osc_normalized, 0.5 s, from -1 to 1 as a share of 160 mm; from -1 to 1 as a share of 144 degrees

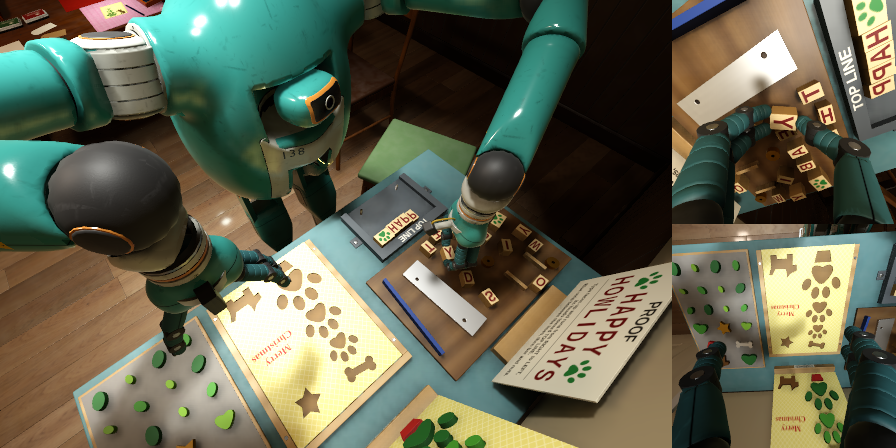R 371 -289 265, 0 0 -100, 0 100 0, 126, tips 0 -75 146, 12 74 147, -12 74 147. L 465 104 72, 0 0 -100, -86 50 0, 26, tips 0 21 145, 12 -22 147, -12 -22 147. Base. Camera 561 -256 664, -43 32 -85, 63 78 -3

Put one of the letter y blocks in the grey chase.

[0.000, 0.000, 0.000, 0.000, 0.000, 0.000, -1.00, 0.000, 0.000, 0.000, 0.000, 0.000, 0.000, 0.000, 0.000, 0.000, -0.162, 0.069, 0.074, 0.000, -0.001, 0.293, 0.82, 0.000, 0.000, 0.000, 0.000, 0.000, 0.000, 0.000, 0.000, 0.000, 0.000, 0.000, 0.000]
